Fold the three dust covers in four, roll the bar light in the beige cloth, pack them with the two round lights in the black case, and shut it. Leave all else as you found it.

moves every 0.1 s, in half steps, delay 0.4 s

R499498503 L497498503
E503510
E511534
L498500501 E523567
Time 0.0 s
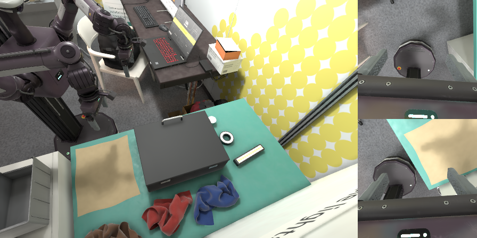C555 R426658361500600500496500400110e351589347 L444658442500600500496500400110e382590490

E533598
E539616
E540618
E535603
E524573
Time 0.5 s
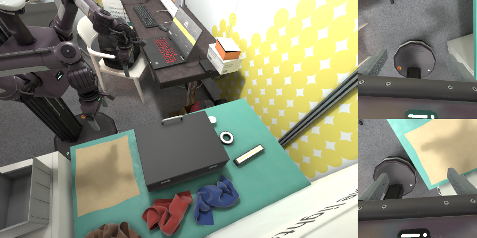C555 R426658361500600500496500400110e351589347 L444658442500600500496500400110e381590490

hold
hold
hold
hold
hold
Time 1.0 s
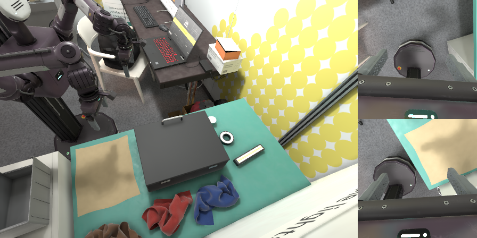C555 R426658361500600500496500400110e351589347 L444658442500600500496500400110e382590490

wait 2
R496496502 L498496504
R496488502e504490502 L498488504e502492498
R498474502e506476502 L496476502e504478498
R498464502e506464502 L496464502e504468498
R498456502e506460504 L498456502e502462494
R498446502e504456508 L498448502e497460488
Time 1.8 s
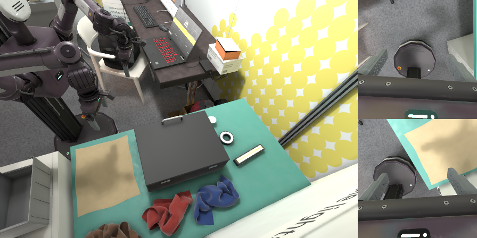C555 R426658361500600500496500400110e351589347 L444657442500600500496500400110e381590490

R498448502e504456508 L498450502e497460488
R496456502e506458504 L496456502e502462494
R496460502e506460502 L498458502e504462496
R498458502e506460502 L498460504e504462496
R498458502e506460502 L498460504e504462496
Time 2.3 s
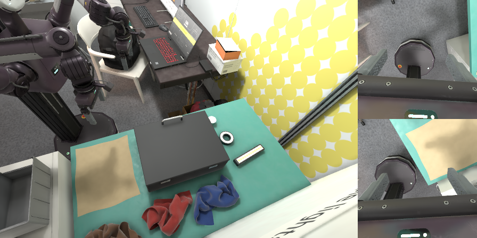C555 R426646361500600500496500400110e351579348 L444646442500600500496500400110e381580490

R498458502e506460502 L496458502e504462496
R496458502e506460502 L496458502e504462496
R496456502e506460504 L496458502e502462496
R498458504e506460502 L498460502e504464496
R498458504e506460504 L498458502e504462494
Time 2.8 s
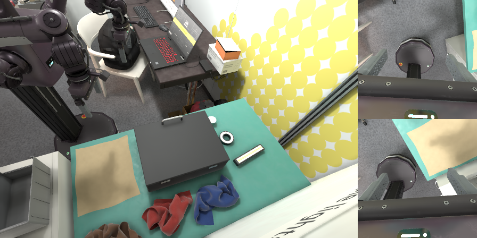C555 R426634361500600500496500400110e351567348 L444634442500600500496500400110e381568489

R498458502e506460502 L498458502e502462496
R498458502e506460502 L496458504e502462496
R498462502e506462500 L496464504e506464498
R496472502e508466496 L496474502e510468502
R496486502e506482498 L498486502e508482500
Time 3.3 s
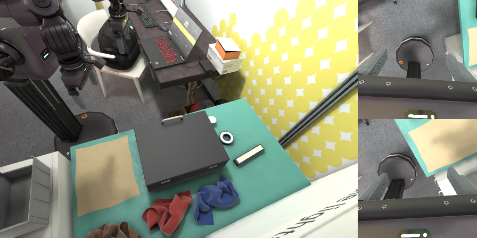C555 R426623361500600500496500400110e351555348 L444622442500600500496500400110e381557489

hold
hold
hold
hold
hold
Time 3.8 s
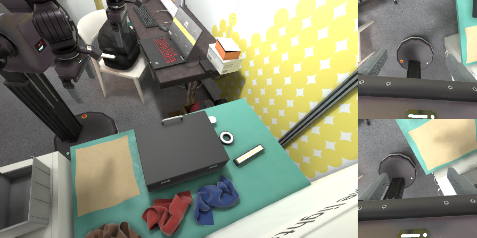C555 R426616361500600500496500400110e351546347 L444616442500600500496500400110e382547490

B501500498
B503500491
B507501481
B511501471
B514501462
B517502454
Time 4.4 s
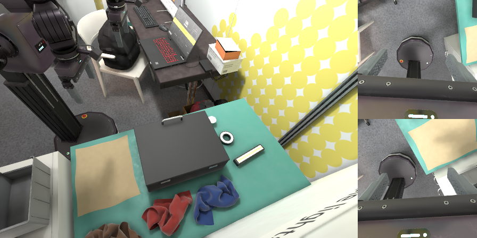C555 R426616361500600500495500400110e351546347 L444615441500600500495500400110e382547490

B521502446
B523501439
B525501433
R498498501 B527502428
B528502425
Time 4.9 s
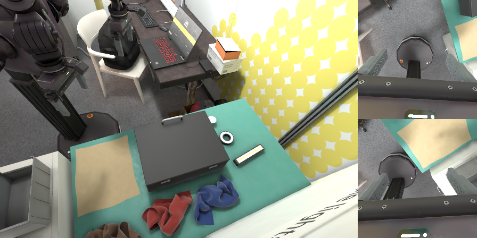C555 R419616344500600500479500402110e343546343 L450616420500600500479500402110e397547478

B528501423
B529501422
B529501422
B528502424
B527502428
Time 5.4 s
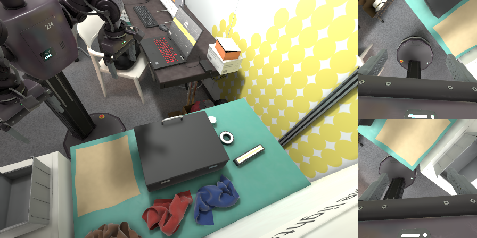C555 R402616318500600500453500412110e329546338 L453616383500600500453500412110e418547453

B526501431
B524501436
B521502443
B518502450
B515501458
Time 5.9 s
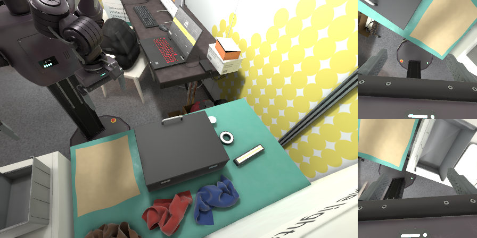C555 R380616299500600500431500427110e316546338 L446616348500600500431500427110e430547429

B512501467
B509501477
B505500487
B503501495
B506508500
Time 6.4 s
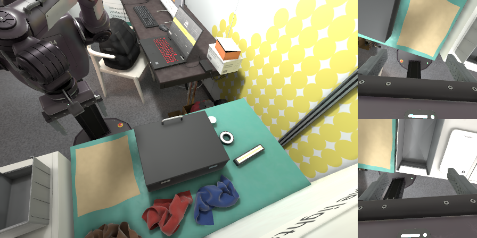C555 R361616289500600500418500442110e304546340 L435615324500600500418500442110e435547405

B514519501
B523529500
B530537500
L512504500 B534543500
B537546500
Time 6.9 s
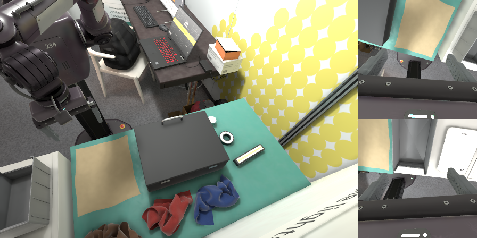C555 R358616287501600500416501445110e304546340 L434615320501600500416501445110e438547399

B536545500
B532541500
B527535500
B521526500
B513516500
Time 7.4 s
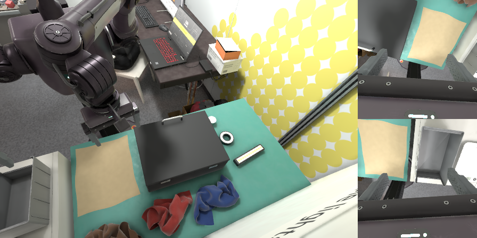C555 R390616284500600500416500445110e331546338 L465616317500600500416500445110e464547397

hold
hold
hold
hold
hold
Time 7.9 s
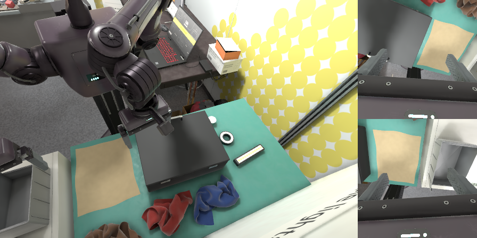C555 R409616283499600500416500445110e352546336 L485616316500600500416500445110e486547395

hold
hold
hold
hold
E500495
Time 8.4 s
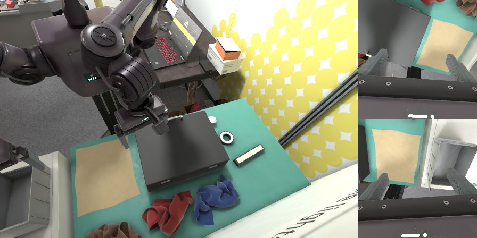C555 R407616283500600500416500445110e352546336 L483616316500600500416500445110e486547395

L502500504 E500476
E500447
E500421
R502498504 E500411
E500425
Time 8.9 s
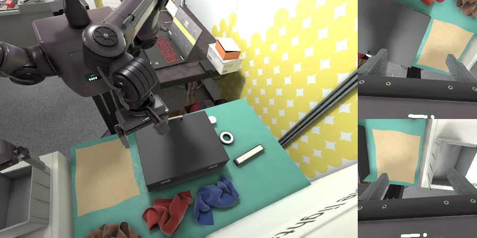C555 R407616283500600500416500445110e352546336 L483615316500600500416500445110e486547395

E500454
hold
hold
hold
hold
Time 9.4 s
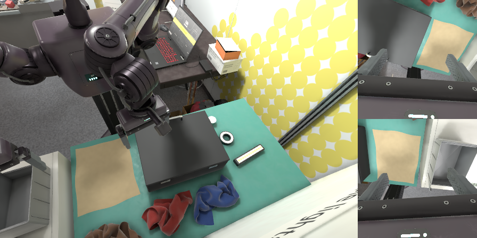C555 R407616283500600500416500445110e352546336 L483616316500600500416500445110e486547395

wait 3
R499498502
R494494501498502499500
R489490498498502496500
R485488497498502496500
R480484494497504493500
R475480491495506492500
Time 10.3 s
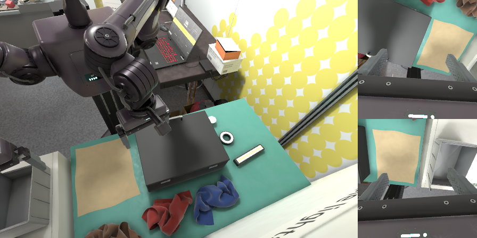C555 R407616283500600500416500445110e352546336 L483616316500600500416500445110e486547395

R470480490494506491500e474502514
R468478491495506490500e469504518
R462476492494506487500e465510518
R459476490493506486500e459514519
R457478489494506484500e457516518
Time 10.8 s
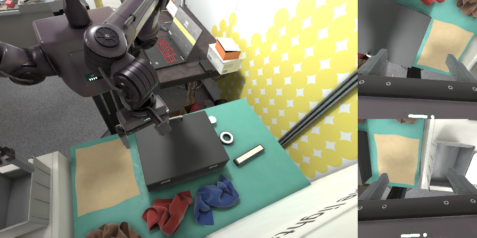C555 R402612280505600498415503448110e346547338 L483616316500600500416500445110e486547395

R456480490495506482500e456520517
R457482493495506482500e453526517
R458486494493506481500e451532516
R460490495493504478500e450538515
R463492495494502477500e452544514
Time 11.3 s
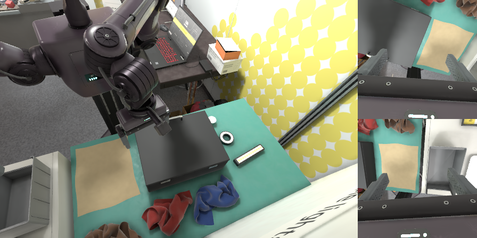C555 R391606277518598491413512453110e334550344 L483615316500600500416500445110e486547395

R469496496494500477500e456548509
R476500496495500475500e458552506
R483504496495498475500
R493506496495494475500
R505508496495492475500
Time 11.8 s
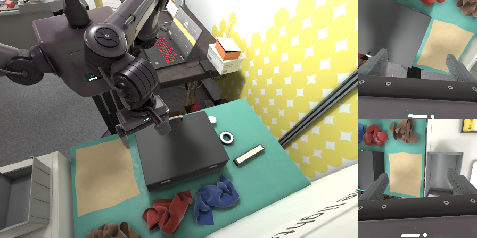C555 R380603274538591485415528455110e320561350 L483616316500600500416500445110e486547395

R516508498492490476500
R527506499492486476500
R538502501492484476500e494560472
R549498501491482477500e500564464
R560494503490480479500e508558458
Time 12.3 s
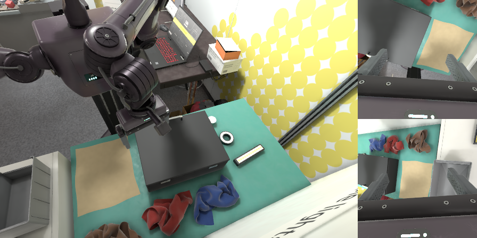C555 R376605272560578483426545450110e309578350 L483616316500600500416500445110e486547395

R566498505489478483500e517550452
R574514508489474488500e523546446
R583536511489472495500e533540443
R587554513491472503500e539534440
R585564520492470509500e544524440
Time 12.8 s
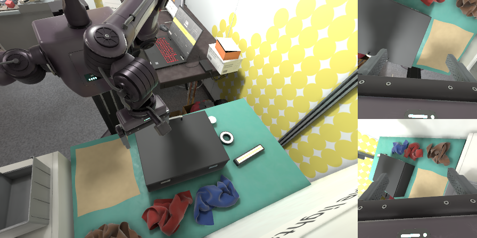C555 R388605271578562488447555436110e307595343 L483616316500600500416500445110e486547395

R582564525490468512500e548510445 Le500500493
R579558530486468515500e551500447 Le497506493
R573552531484468518500e550490449
R565550533482468520500e552484453
R556546532480468520500e555478459
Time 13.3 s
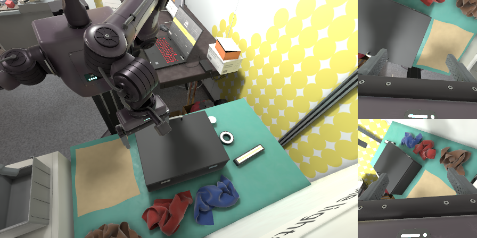C555 R410617273580560505468549419110e316605328 L483616316500600500416500445110e487547395

R545546529479470522500e553472466
R537540524479472522500e550468471
R526536519478472524500e550462475
R516534513478474524500e548458481
R508528505478476524500e546460485
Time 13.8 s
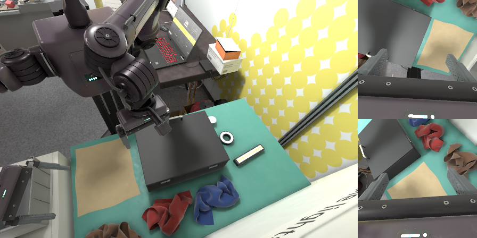C555 R430632281565574517489532406110e330602315 L483616316500600500416500445110e486547395

R502524501478478524500e543458490
R495520497478480524500e537456495
R488514492479482522500e534458499
R485510490479486522500e532458502
R483506486480488520500e529462502
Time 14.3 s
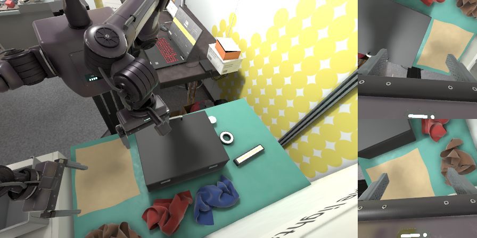C555 R436643284542590514510511401110e342591310 L483616316500600500416500445110e486548395

R481502485484488518500e527468503
R481500485486490517500e526470505
R481498485486492515500e523474505
R484496487487494513500e518476505
R487494491491496511500e518480505
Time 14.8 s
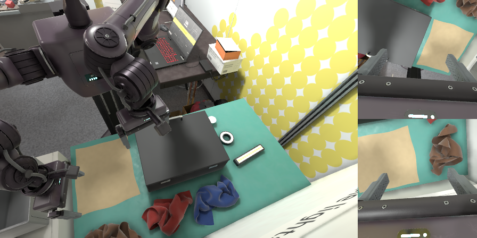C555 R433647281521598500526494404110e350580310 L483616316500600500416500445110e486547395

R488494492492496509500e515486503
R491496496496496507500e512492500
R496498499498498503500e509494501
R499498502
hold
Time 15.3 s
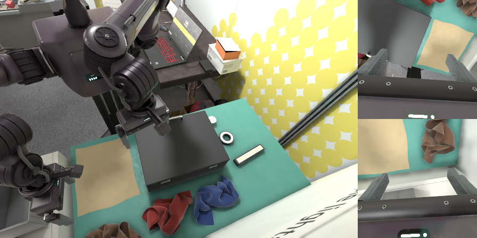C555 R428647277508599490534487407110e354573312 L483616316500600500416500445110e486547395

hold
hold
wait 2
R501498506
hold
hold
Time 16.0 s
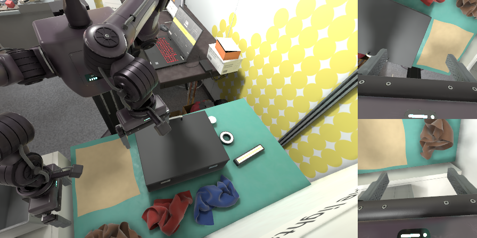C555 R427646275505599487536486408110e355571312 L483616316500600500416500445110e486548395

hold
R501512498500500500495e510496499
R503528495500500500485e514496497
R505546489e517506492
R505560484497500501475
R506564483
R506564483500500500490
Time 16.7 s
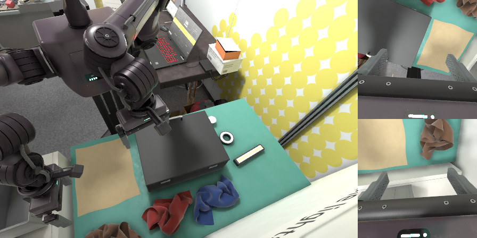C555 R427648275505599488536487408110e355571312 L483616316500600500416500445110e486548395

R505564484
R505564484498500499490
R506562483e516548479
R506562483500500500491e516554479
R504564483500500500500e523542484
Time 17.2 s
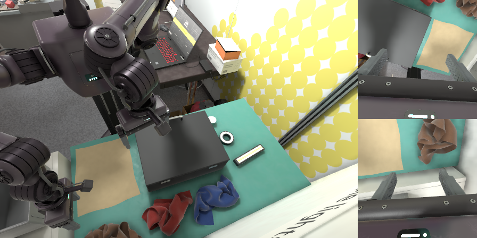C555 R428664270505599487536486408075e359576309 L483616316500600500416500445110e486548395

R505562484498500499494e527530489
R503550488
R503534492
R502514497
R501502503
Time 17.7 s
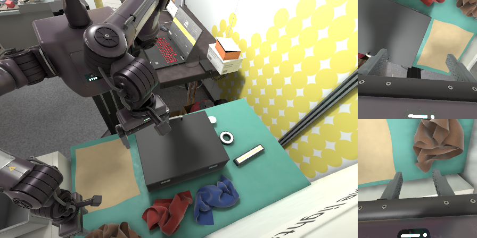C555 R430682265505599487536487408056e364587304 L483616316500600500416500445110e486547395

hold
hold
hold
hold
hold
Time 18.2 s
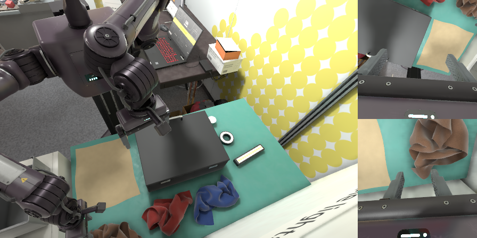C555 R430691262505599487536486408050e366591303 L483616316500600500416500445110e486547395

R500496500
hold
hold
hold
R496510499502500501500
R487524494505500503495
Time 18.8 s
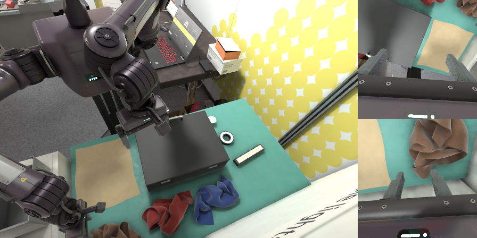C555 R430691262505599487536486408050e366591303 L483616316500600500416500445110e486547395

R480538490508500503500
R477546487509500504492e514542493
R479546491509500504500
R488542497509500504500
R496534499
R497532501
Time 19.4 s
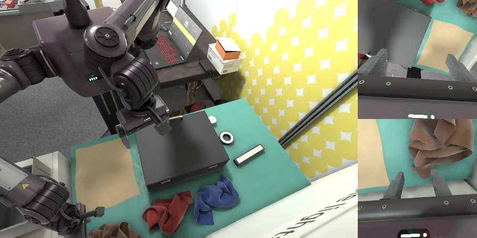C555 R428696260504599490536490407049e368593302 L483616316500600500416500445110e486547395

R497528501e508532498
R499526502e508532495
R498520503
R499512502
hold
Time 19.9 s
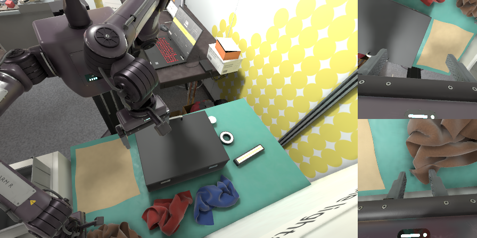C555 R425708258501600497537497407042e372602301 L483616316500600500416500445110e486547395

hold
hold
hold
hold
R501500503
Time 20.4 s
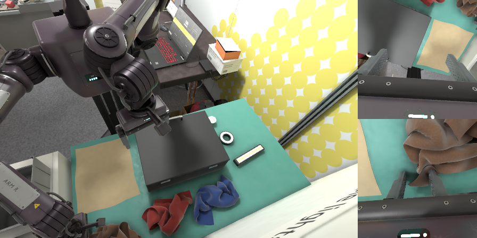C555 R424713258501600497537497407042e372606301 L483616316500600500416500445110e486547395

hold
R499500504
R499500504
hold
R501500503500500500493
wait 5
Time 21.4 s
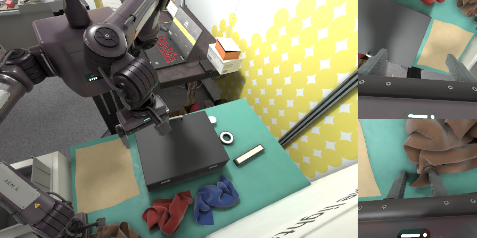C555 R425713258501600496536496407042e372606301 L483616316500600500416500445110e486547395

R499502504500500500492
hold
R498500503
hold
R499502504502500501493
hold
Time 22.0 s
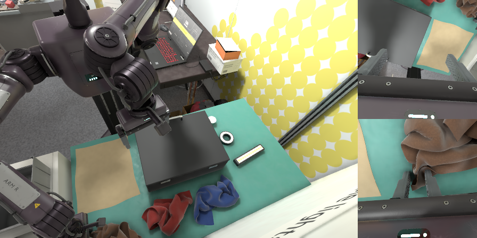C555 R425713258502600496536496407027e372606301 L483616316500600500416500445110e486547395

hold
hold
R498502503500500500493
hold
hold
hold
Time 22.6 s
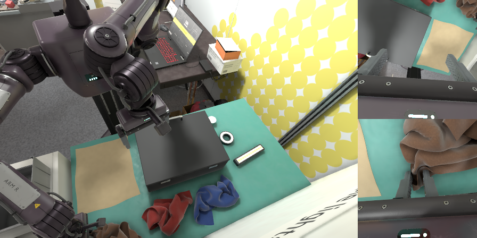C555 R425713258502600497536496407020e372606301 L483616316500600500416500445110e486548395

R499502504501500503494
hold
hold
R498502503
R498502503500500500495
R499502502500500500495
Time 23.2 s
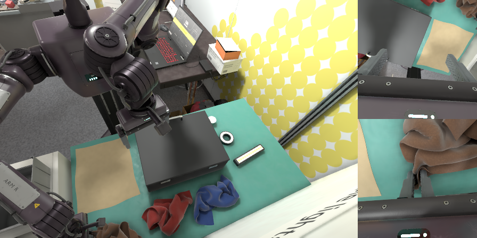C555 R425713258501600497536496407010e372606301 L483616316500600500416500445110e486548395

hold
hold
R498504503
R498502503
hold
